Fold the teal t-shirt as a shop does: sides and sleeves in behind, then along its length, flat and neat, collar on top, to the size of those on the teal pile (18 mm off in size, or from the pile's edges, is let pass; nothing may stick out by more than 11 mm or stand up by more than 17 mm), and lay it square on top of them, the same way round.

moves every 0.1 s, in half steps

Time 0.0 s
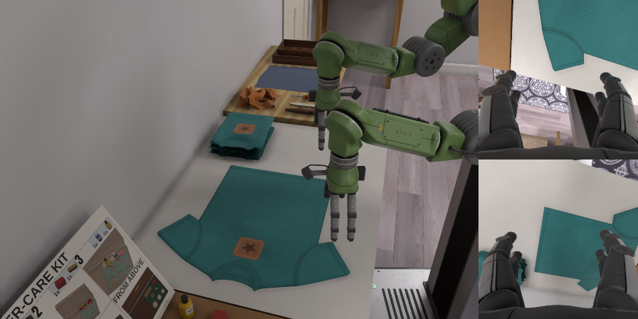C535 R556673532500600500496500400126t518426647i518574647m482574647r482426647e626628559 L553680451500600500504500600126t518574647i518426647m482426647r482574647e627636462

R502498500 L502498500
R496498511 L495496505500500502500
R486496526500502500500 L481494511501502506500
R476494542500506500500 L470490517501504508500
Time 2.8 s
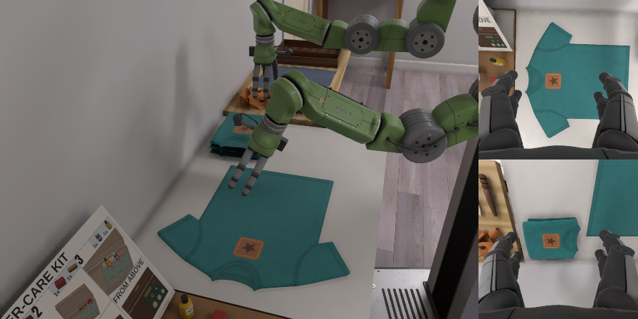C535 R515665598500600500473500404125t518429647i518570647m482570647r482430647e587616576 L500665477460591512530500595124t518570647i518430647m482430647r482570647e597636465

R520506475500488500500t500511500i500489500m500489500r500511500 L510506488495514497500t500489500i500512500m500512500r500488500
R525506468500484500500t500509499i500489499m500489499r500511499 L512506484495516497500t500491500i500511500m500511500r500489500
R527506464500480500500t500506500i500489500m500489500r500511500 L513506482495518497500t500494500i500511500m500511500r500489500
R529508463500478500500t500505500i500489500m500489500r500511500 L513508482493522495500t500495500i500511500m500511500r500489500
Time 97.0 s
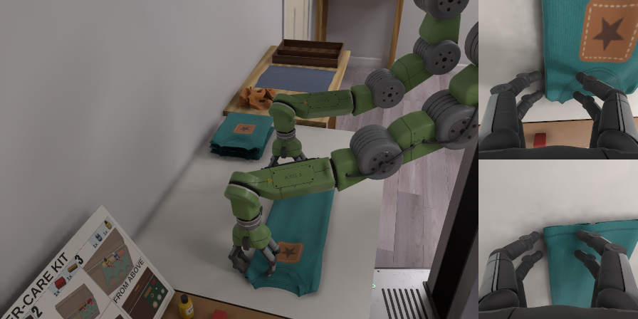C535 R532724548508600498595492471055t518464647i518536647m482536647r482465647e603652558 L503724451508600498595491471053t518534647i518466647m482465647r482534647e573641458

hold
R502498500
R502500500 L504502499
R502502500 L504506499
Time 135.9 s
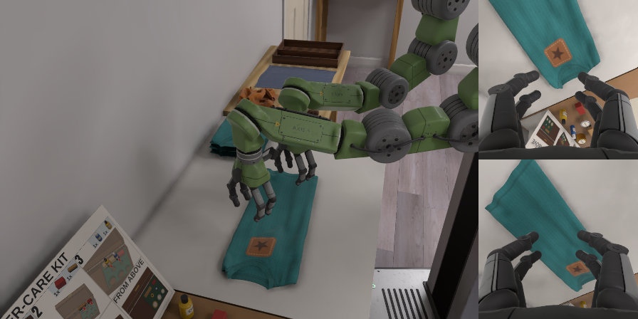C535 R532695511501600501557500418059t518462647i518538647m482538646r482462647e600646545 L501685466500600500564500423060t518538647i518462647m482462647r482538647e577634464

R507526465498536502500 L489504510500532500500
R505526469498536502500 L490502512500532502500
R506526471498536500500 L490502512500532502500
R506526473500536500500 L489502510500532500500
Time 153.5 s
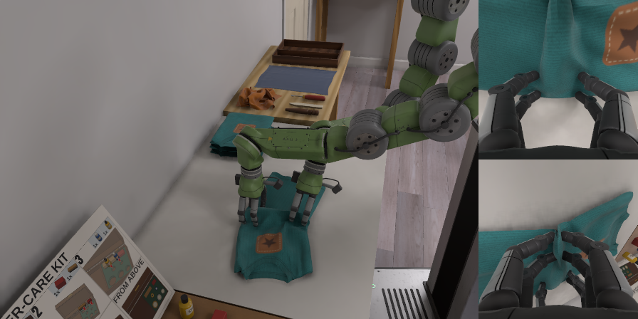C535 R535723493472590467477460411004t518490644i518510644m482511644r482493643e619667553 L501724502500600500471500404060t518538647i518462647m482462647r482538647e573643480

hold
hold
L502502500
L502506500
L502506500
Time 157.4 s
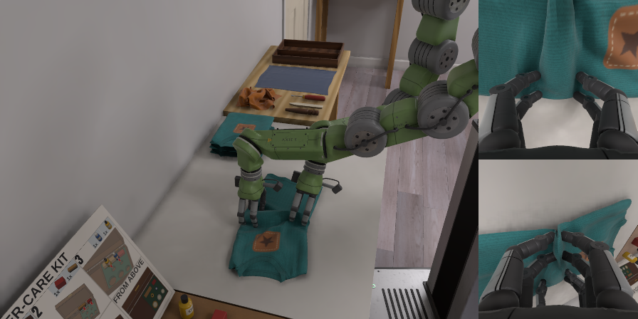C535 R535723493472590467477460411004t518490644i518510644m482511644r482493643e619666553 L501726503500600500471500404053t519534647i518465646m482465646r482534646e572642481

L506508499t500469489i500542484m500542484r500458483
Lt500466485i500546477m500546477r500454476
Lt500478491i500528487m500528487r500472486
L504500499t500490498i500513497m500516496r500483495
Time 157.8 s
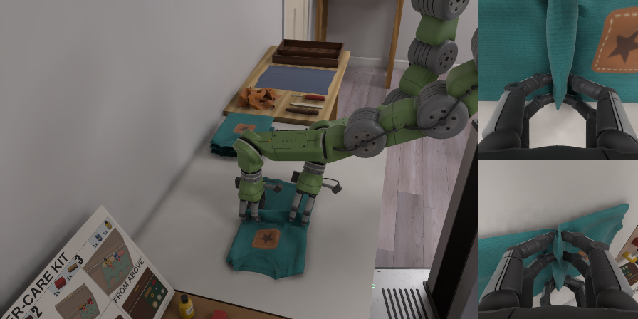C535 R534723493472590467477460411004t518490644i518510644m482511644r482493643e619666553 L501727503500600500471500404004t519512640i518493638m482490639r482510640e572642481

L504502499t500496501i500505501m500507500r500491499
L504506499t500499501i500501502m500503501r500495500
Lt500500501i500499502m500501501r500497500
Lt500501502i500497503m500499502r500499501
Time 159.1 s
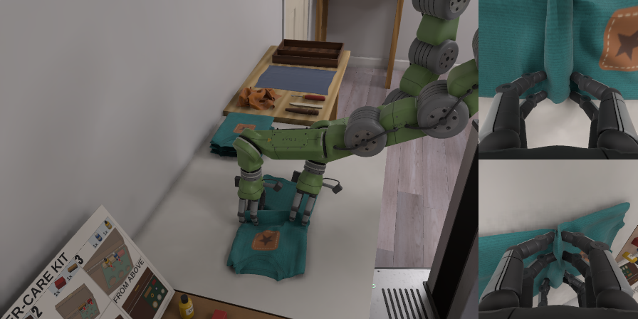C535 R535723493472590467477460411004t518490644i518510644m482511644r482493643e619666553 L501726503499600500471500404038t518527647i518473646m482473646r482529646e572642481

L506508499t500485496i500521494m500521494r500478494
Lt500473490i500537484m500537484r500462484
Lt500469485i500542476m500542476r500458476
Lt500479491i500527486m500528486r500472486
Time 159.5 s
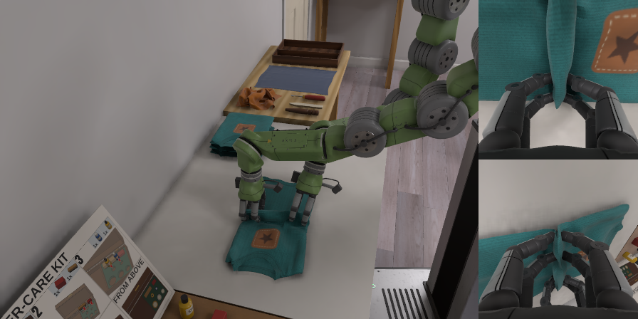C535 R535723493472590467477460411004t518490644i518510644m482511644r482493643e619666553 L501727503500600500471500404004t518512642i518492640m482490641r482511641e572642481

Lt500487496i500516494m500518493r500481493
L504502499t500494499i500508498m500510498r500489497
L504506499t500497500i500505500m500506499r500493499
Lt500499501i500502501m500503501r500496500
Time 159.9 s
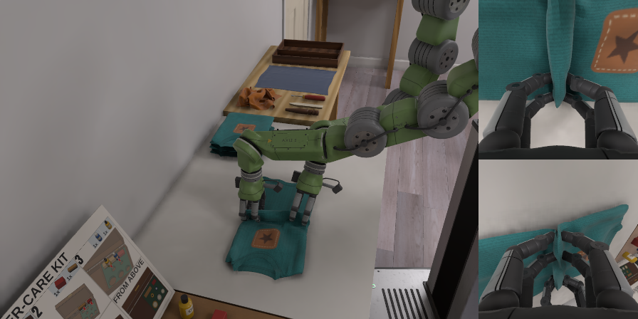C535 R535722493472590467477460411004t518490644i518510644m482511644r482493643e619666553 L501727503500600500471500404005t518512644i518491642m482490643r482511643e572642481

L504508499t500500501i500500501m500501501r500498500
Lt500500501i500499501m500500501r500499500
Lt500503501i500496502m500496501r500502501
Lt500506502i500492503m500492503r500506502
L506508497t500507502i500491503m500491503r500507502
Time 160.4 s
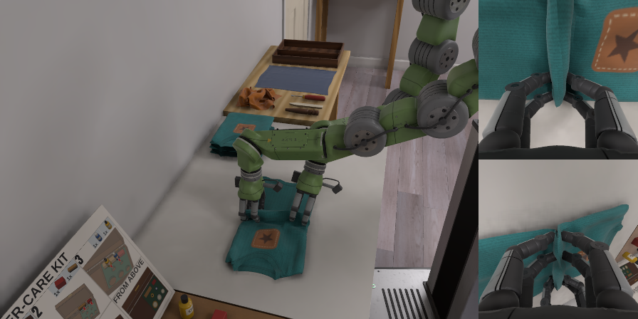C535 R535723493472590467477460411004t518490644i518510644m482511644r482493643e619666553 L501726503500600500471500404011t518514645i518487645m482487645r482514645e572641481

Lt500508502i500491503m500491503r500508502
Lt500507502i500491502m500491502r500507502
L506508499t500504502i500494502m500494502r500504501
Lt500499500i500502500m500503500r500496499
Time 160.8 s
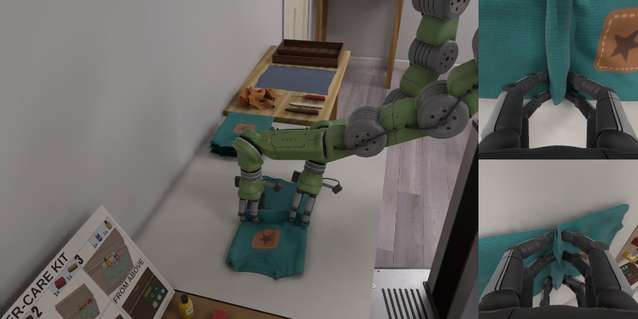C535 R535723493472590467477460411004t518490644i518510644m482511644r482493643e619666553 L501726503500600500471500404021t518519646i518482646m482482646r482519646e572642481

Lt500491497i500514496m500514496r500486495
L506508499t500485494i500523491m500522491r500477491
Lt500478490i500531484m500530484r500469484
Lt500481491i500526485m500527485r500472485
Lt500478489i500530482m500532481r500468481
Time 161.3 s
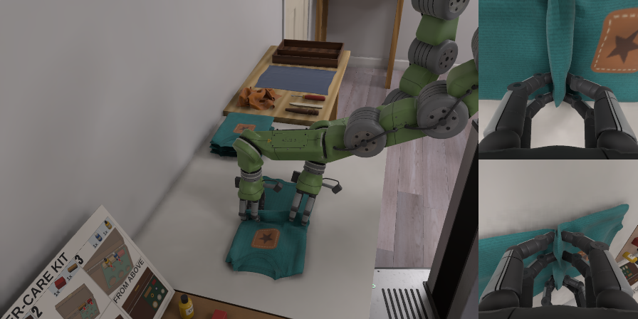C535 R535723493472590467477460411004t518490644i518510644m482511644r482493643e619666553 L501726503500600500471500404004t518512644i518492643m482491643r482511644e572642481

hold
L504506499i500529482m500530482r500469482
Lt500480490i500528483m500529483r500470483
L506508499t500481490i500527484m500528484r500471484
Lt500481491i500526485m500527485r500472485
Lt500474486i500535476m500536476r500463476
Lt500473484i500537473m500538473r500461473
Lt500472483r500460472
Li500538472
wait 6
Re498508500 Le500498500
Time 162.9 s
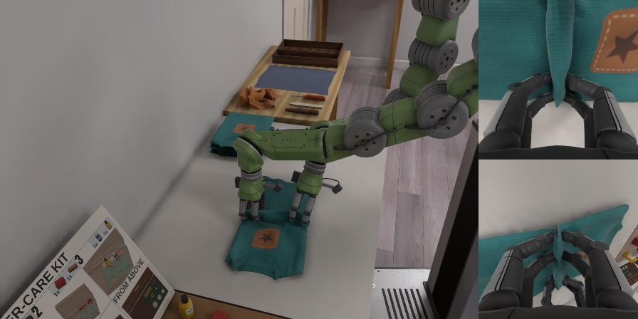C535 R535723493472590467477460411004t518490644i518510644m482511644r482493643e619666553 L501727503500600500471500404003t518511644i518492643m482491643r482511644e572642481

hold
hold
hold
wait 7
R500498500 L504502499
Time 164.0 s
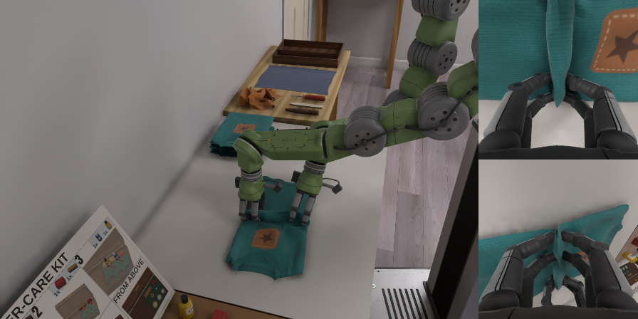C535 R535723493472590467477460411004t518490644i518510644m482511644r482493643e619667553 L501727503500600500471500404003t518511644i518492643m482491643r482511644e572641481

R500496500500500498500 L504496499
R502492500502500498500 L504490499502500498500
R504490499502500498500 L504484499504500499500
R504490499502498498500 L502480500504500499500m500539472
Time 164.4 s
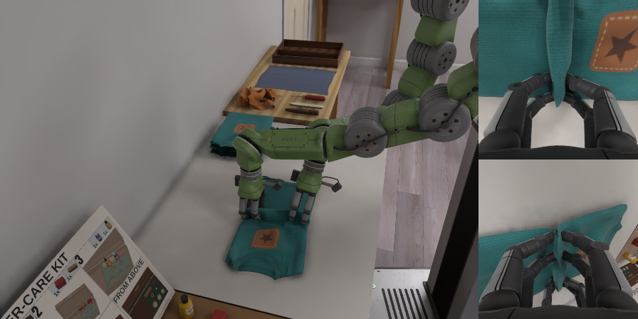C535 R535721493474591467476461411004t518490644i518510644m482511644r482493643e618667553 L501724503501600502471502404003t518510644i518491643m482491643r482511644e573641480

R502488500 L504478499
R502486500502500498500 L502476500504500499500
R502484500 L502476500
R502482500502500498500 L502474500504500499500
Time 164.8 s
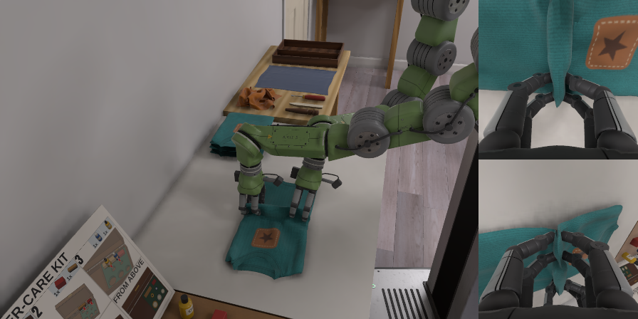C535 R535718493475592468476463410004t518490644i518510644m482511644r482493643e617666552 L501719503501600504471504404003t518510644i518491643m482491643r482511644e574641479

R502478500501500496500 L502470500506500499500
R502474500501500496500 L502468500506500499500
R500472500501500496500 L502468500504500499500
R500468500501500496500 L502466498504500499500
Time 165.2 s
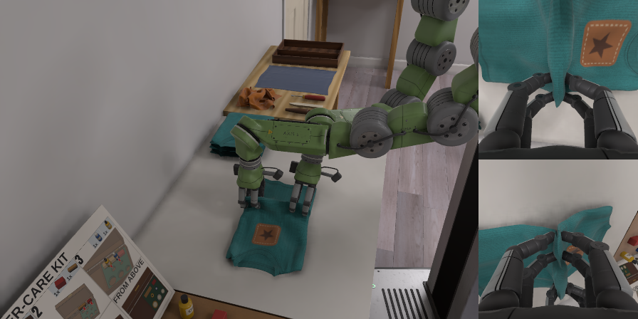C535 R535712493478593469475464410004t518490644i518510644m482511644r482493643e615665551 L501713503501600508471508405003t518510644i518491643m482491643r482511643e575640478

R502466502 L502464500506502499500
R502464500501498496500 L500462500506500499500e497494494
R502462500 L502462500506500497500e497494494
R502458500501500496500 L502462500506500499500
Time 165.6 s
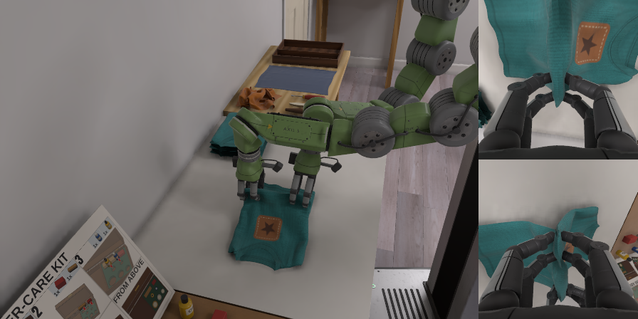C535 R535704493481593470475466409004t518490644i518510644m482511644r482493643e613663550 L501704502502599512471513405003t518510644i518491643m482491643r482510643e575639476

R502458500501500496500 L502460500506500499500
R502458500501500496500 L504460499506500499500
R500458500501500496500 L502460500506500499500
R500458500501500496500e480492489 L502460500506500499500
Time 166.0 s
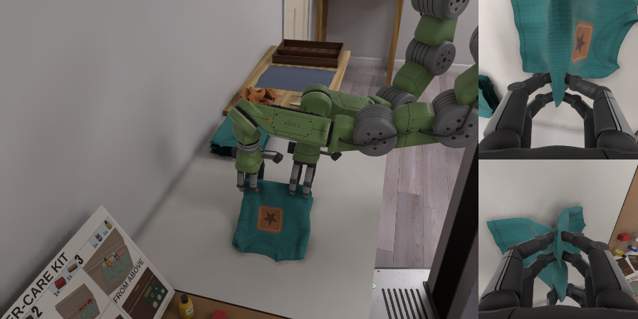C535 R535695493484594471474468409004t518490644i518510644m482511644r482493643e609660548 L501696502502599517471517406003t518510644i518491644m482491643r482510643e575637475

R502460500501500496500e482492489 L502460500506500499500
R502460500e480490491 L502462500506500499500
R502462500500500498500 L502462500
R502464502 L502464500
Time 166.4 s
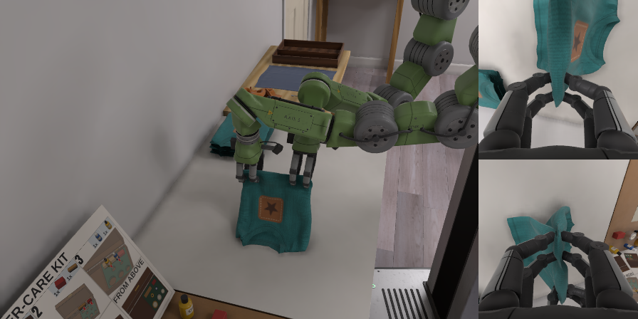C535 R535687493486595471473468409004t518490644i518510644m482511644r482493643e606658546 L501688502502598520472520406003t518510644i518491644m482491644r482510643e575634474

R502464502 L502464502502502500500
R502466502 L502464502
R502466502498500500500 L504466501
R500466500 L502468500
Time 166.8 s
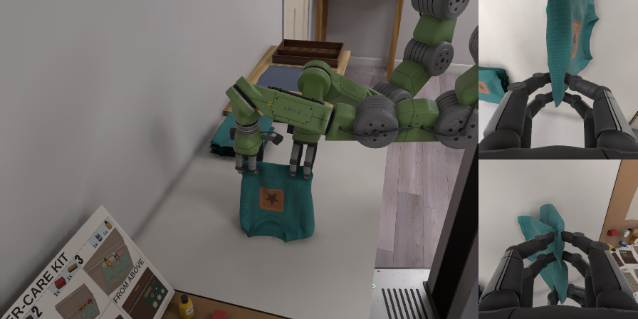C535 R535680493486594470473468409004t518490644i518510644m482511644r482493643e604656545 L501680503502598521471521407003t518510644i518491644m482491644r482510643e575631474

R502468500 L502468500
R502470502 L502468500
R502470502498500500500 L502468502
R502472502 L502470502
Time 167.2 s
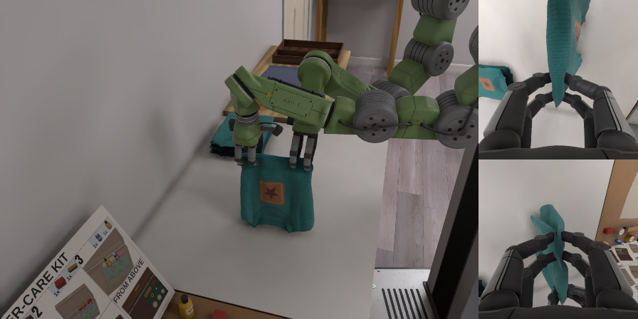C535 R535673493486594470473467410004t518490644i518510644m482511644r482493643e602654544 L501674503502598521471521407003t518510644i518491644m482491644r482510643e574627474

R502472500 L504472499
R502474500 L502474500500500502500
R502474500498498500500 L502476500
R502478502 L502476502
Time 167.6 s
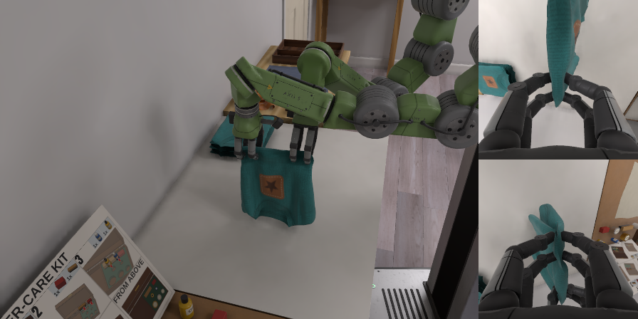C535 R535668493486594469474466410004t518490644i518510644m482511644r482493643e601651544 L501668502502598521471520407003t518510644i518491644m482491644r482510643e574624474

R502478502 L502478502
R502480502 L502480502
R502484502 L502482500
R502490500 L504490499
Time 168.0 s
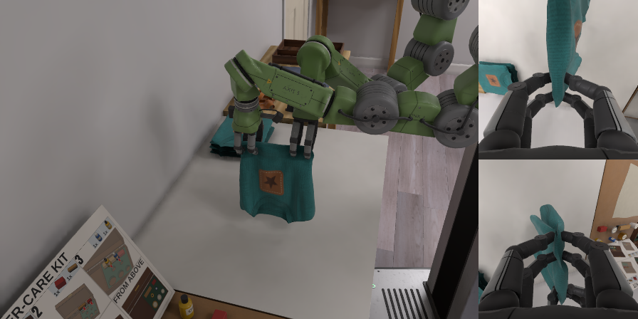C535 R535664493486594469474466410004t518490644i518510644m482511644r482493643e600649543 L501665503502598521471520407003t518510644i518491644m482491644r482510643e574622474

hold
hold
hold
hold
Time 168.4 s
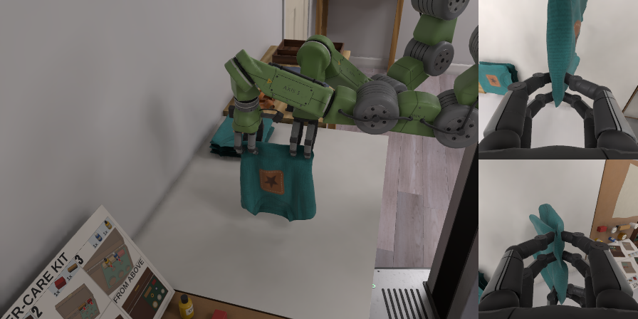C535 R535664493486594469474466410004t518490644i518510644m482511644r482493643e600649543 L501665503502598521471521407003t518510644i518491644m482491644r482510643e574622474

hold
hold
hold
hold
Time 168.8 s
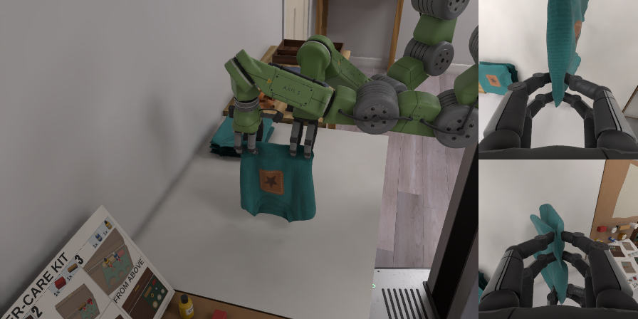C535 R535664493486594469474466410004t518490644i518510644m482511644r482493643e600649543 L501665503502598521471521407003t518510644i518491644m482491644r482510643e574622474

hold
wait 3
R503498506 L501496506
R502496510498502502500 L500496510500500502500
R498496514 L500496514
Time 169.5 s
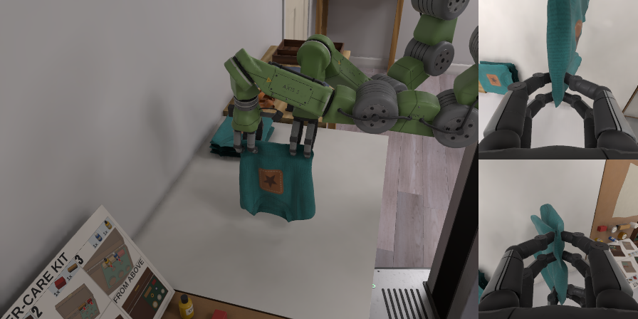C535 R535664494485594468474465410004t518490644i518510644m482511644r482493643e600649544 L501664504501598521471520407003t518510644i518491644m482491644r482510643e574622475

R499496518 L500494516502500502500
R499494520500500502500 L497494521
R497492523 L497494523502500502500
R496492525500500502500 L496492525
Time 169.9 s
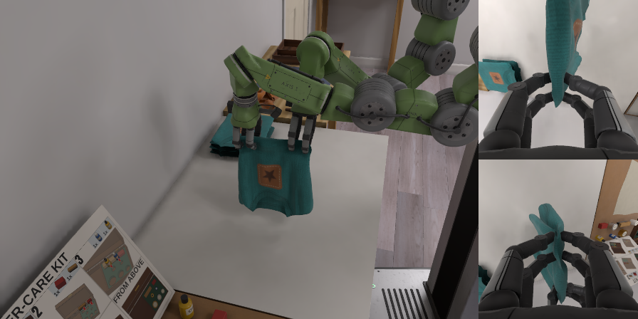C535 R534663498484593468474465410004t518490644i518510644m482511644r482493643e600649546 L500664508500597522471521407003t518510644i518491644m482491644r482510643e573621476

R496494529500500502500 L496490529503498504500
R495492531501502504500e506490513 L497490533e499502506
R495492531501502504500 L495490533503500504500e486502514
R495492535 L493490533503500504500
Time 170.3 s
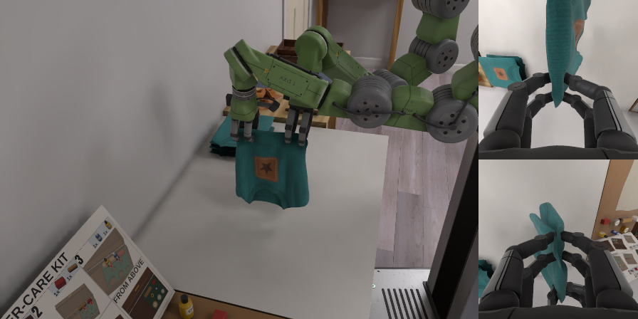C535 R532661505481593469474465410004t518490644i518510644m482511644r482493643e602648548 L498662515498597524471522407003t518510643i518491644m482491644r482510643e571621479

R495492535501500504500 L495492535503500504500
R494490537 L494488537503500504500
R494490537501502504500 L494488537505500503500
R494490537501502504500 L494488537
